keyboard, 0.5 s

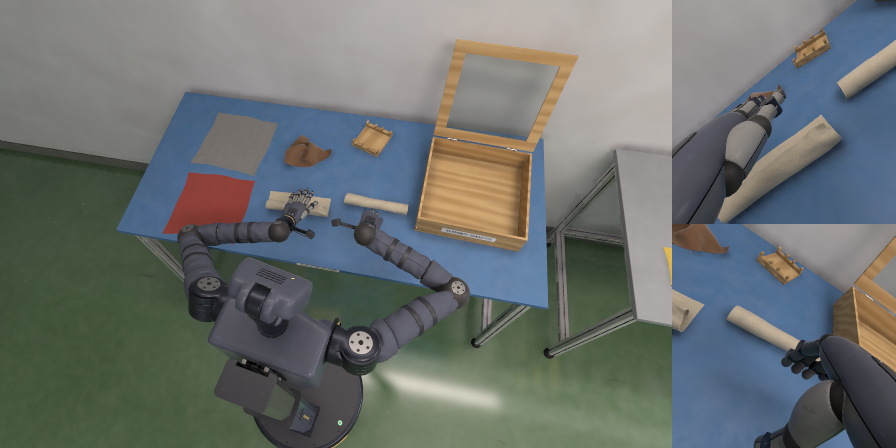R 51 1348 689, -9 99 5, 32 -2 95, 80, tips 15 -1 125, 21 95 126, 4 95 125, -12 94 122, -27 95 107. L -173 1404 773, 11 96 24, -26 26 -93, 30, tips 56 -104 74, 27 -144 97, 4 -153 102, -17 -145 97, -40 -122 85. Base. Camera 2341, -3 88 47, 100 4 0

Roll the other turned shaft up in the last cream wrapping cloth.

L> a34 f55 w18 i14 q4 l2 x1 thumb -1 -1 0
